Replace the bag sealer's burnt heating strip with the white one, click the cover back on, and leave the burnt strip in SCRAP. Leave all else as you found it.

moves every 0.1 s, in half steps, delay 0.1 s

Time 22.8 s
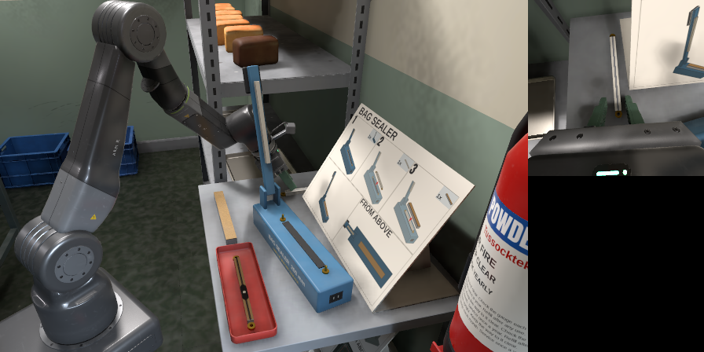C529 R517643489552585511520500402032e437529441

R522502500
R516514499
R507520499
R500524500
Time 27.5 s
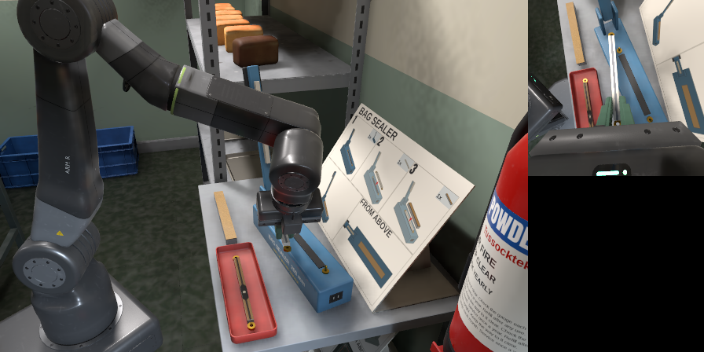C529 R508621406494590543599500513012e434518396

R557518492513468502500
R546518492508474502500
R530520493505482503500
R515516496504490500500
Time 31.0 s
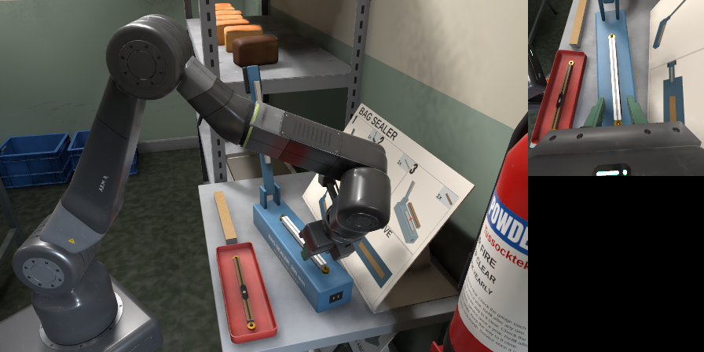C529 R522630404479585549592500540040e457529393

R450456538488504497500
R432470553485504495500
R421490561481506493500
R418508562479506492500
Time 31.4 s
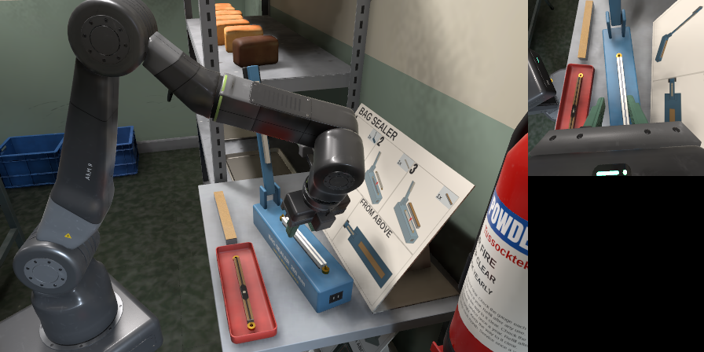C529 R513621411483589542593500538040e443522398

R420522563481506493500
R421532561481506493500
R423534562481506493500
R424532563481506493500
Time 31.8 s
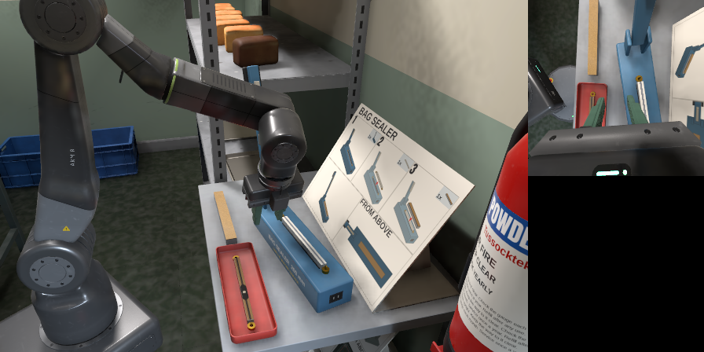C529 R497625425489595529594500533040e426516403

R427532567481508493500
R432532571480508495500
R441534576480506495500
R450534580480506495500
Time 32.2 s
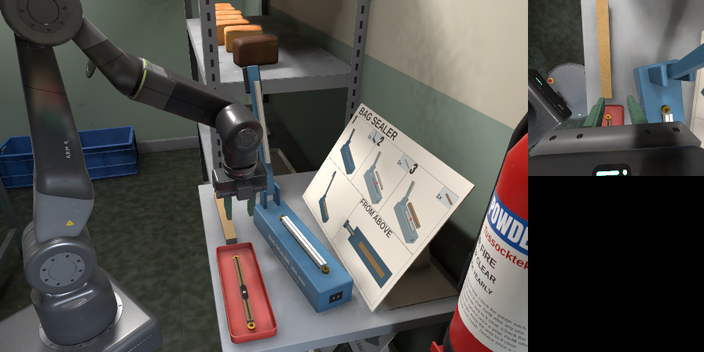C529 R481632439495599515596500528040e417514407

R459532578482506496500
R470526566487506496500
R481518544490504497500
R490508520
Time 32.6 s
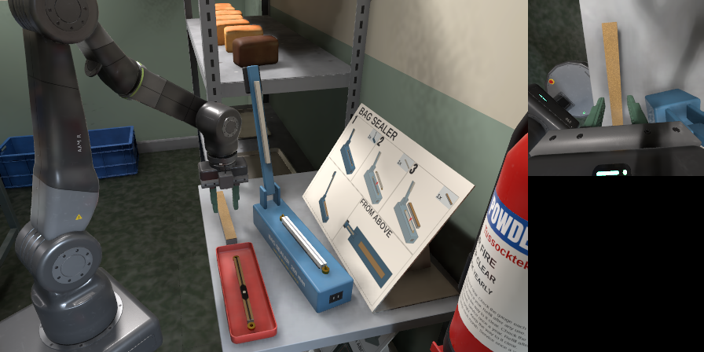C529 R473639455499600502597500524040e418516417

hold
hold
hold
hold
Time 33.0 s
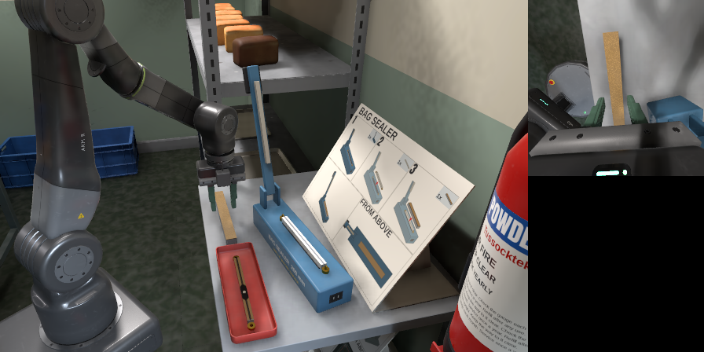C529 R472640458500600500597500523040e418517419

R501500498
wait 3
R500520500
R500538500
R500542500
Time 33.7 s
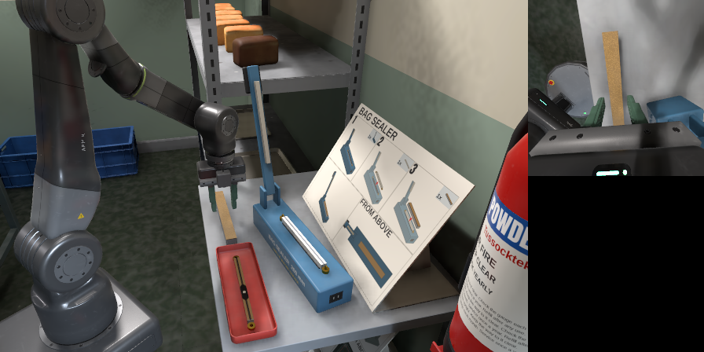C529 R472641458500600500597500523040e419517420

R500534500501500498500
R498520499
hold
hold
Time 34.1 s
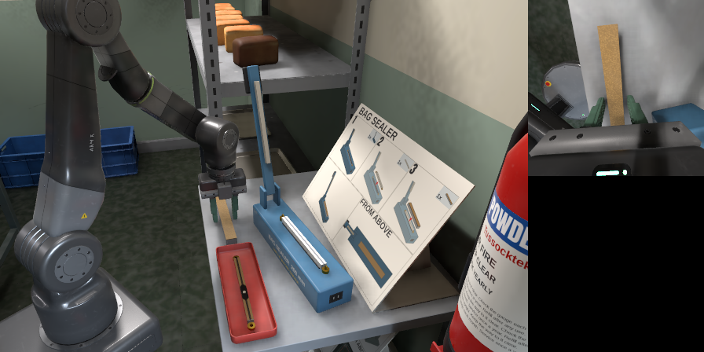C529 R472649458500600500597500523040e423519425

R501498498500500500472
hold
hold
hold
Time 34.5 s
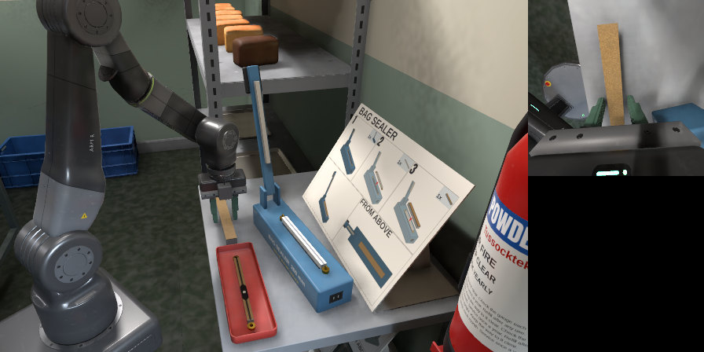C529 R472649458500600500597500523040e423519425

hold
hold
R498496499
R500478496
R503458488
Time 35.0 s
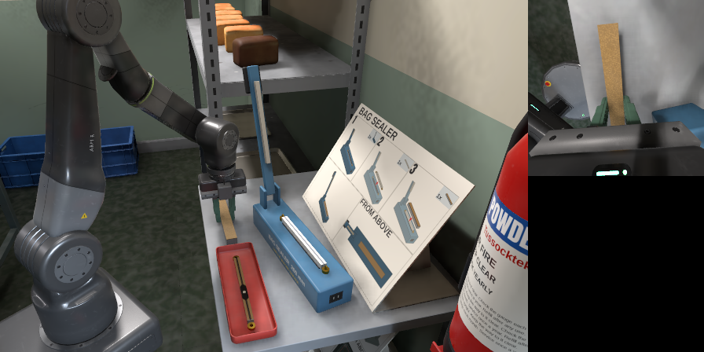C529 R472649458500600500597500523025e423519424

R511442468500498500500
R520434445500494500500
R527434431500492500500
R535442424500492500500
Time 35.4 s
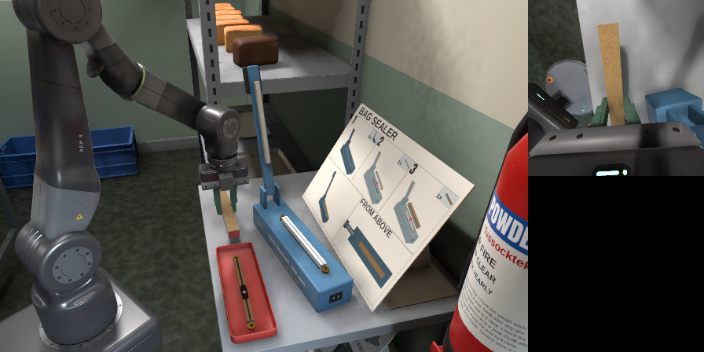C529 R474638451500600500597500525025e417516415

R543450421498492499500
R551456423498492499500
R562458428498492499500
R568460433498492499500
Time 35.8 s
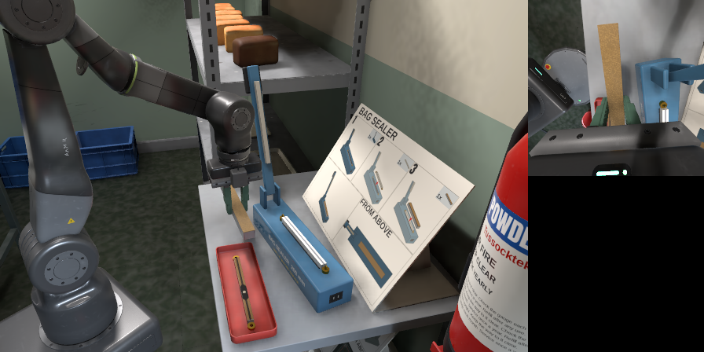C529 R483627435500600501595500531025e414514406

R575466439498494499500
R579472443500494500500
R587488449500494500500
R590504457498494499500
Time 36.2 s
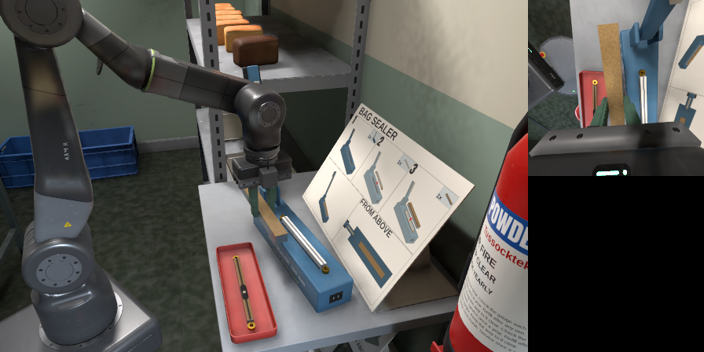C529 R499619422500600501593500536025e420515405

R581526471498494499500
R564540482
R540542491
R517532497
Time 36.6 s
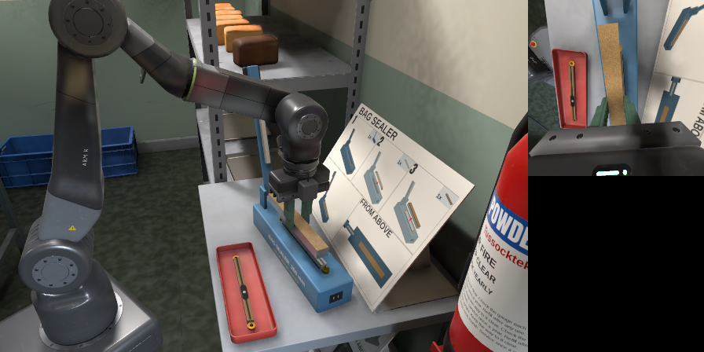C529 R516624415500600500592500539025e436519407

R503516499
R497504501
hold
hold
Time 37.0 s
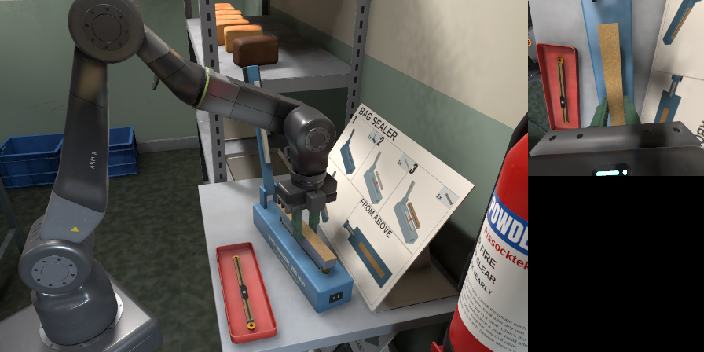C529 R518628414500600500592500539025e439521408

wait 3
R497498501
hold
hold
R497498501
hold
R496502500
R496508498
R498512499
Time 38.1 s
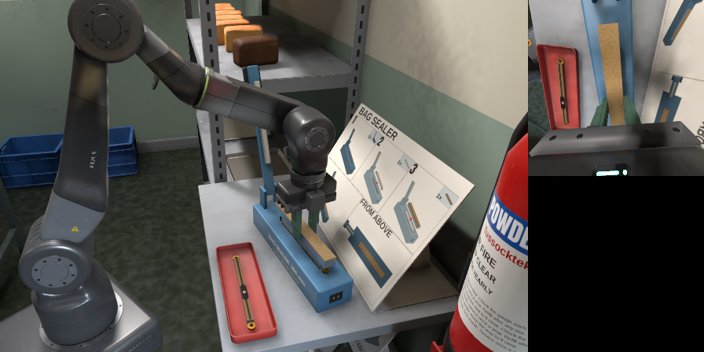C529 R518628414500600500592500539025e439521408

R498516499
R497518501
R497516501
R498514499
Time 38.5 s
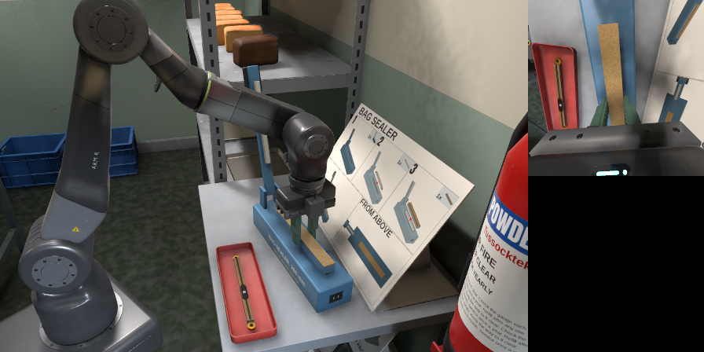C529 R518632414500600500592500539025e441522408

R498512499
R497512501500498500500
R497518501
R497522501
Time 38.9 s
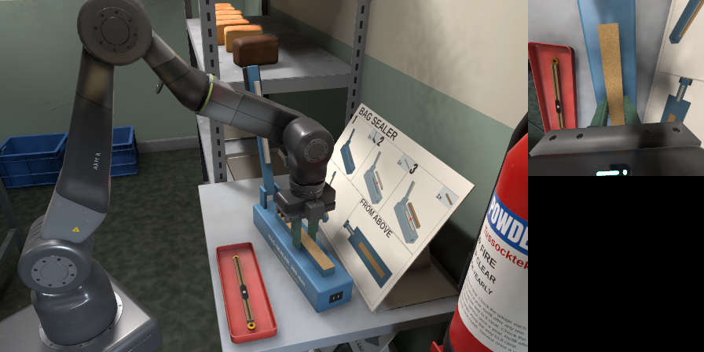C529 R518634414500600500592500539025e442522409

hold
hold
R497510501
R497502501500500500521
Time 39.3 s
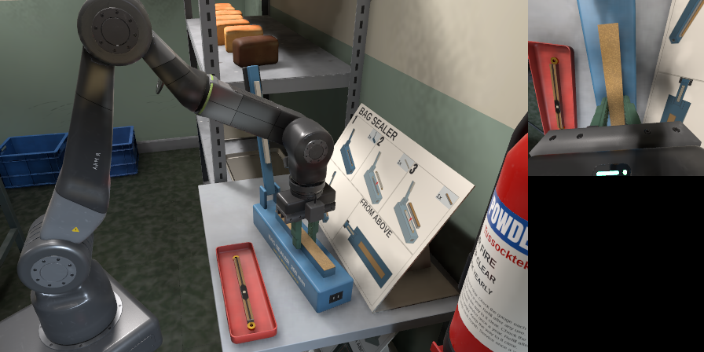C529 R518634414500600500592500540025e442522409

R497500501
hold
hold
R497498501
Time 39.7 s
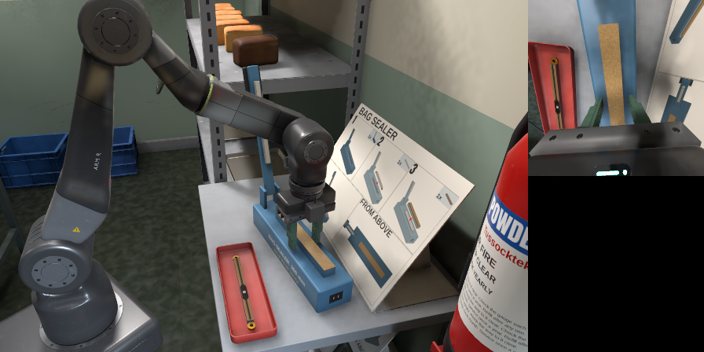C529 R518634414500600500592500540046e442522409

hold
R497494501
R498478499
R496458498
R487436496
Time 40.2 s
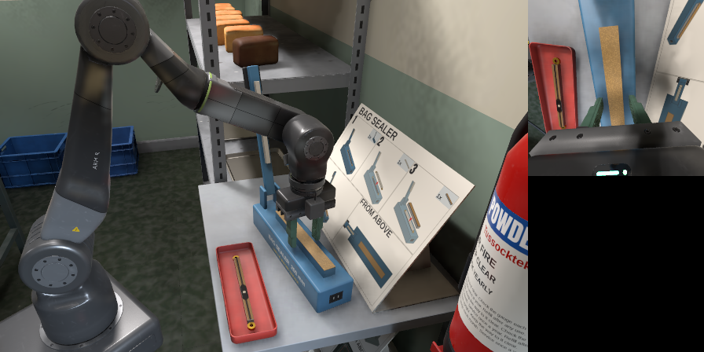C529 R518631414500600500592500540046e441522409

R478422491
R465418485
R458424482499500502500
R461440485
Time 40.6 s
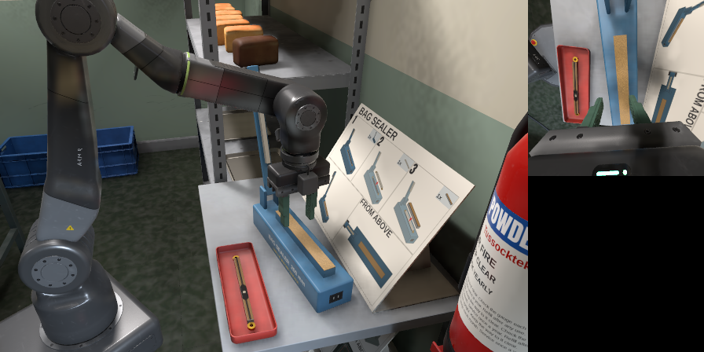C529 R513615412501600500592499540046e431518405

R470456488
R481478493
R493492496
hold
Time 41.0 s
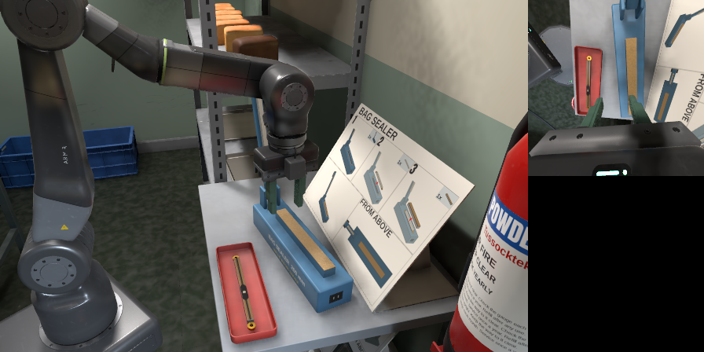C529 R507608410500600500592500540046e422515402

hold
hold
hold
hold
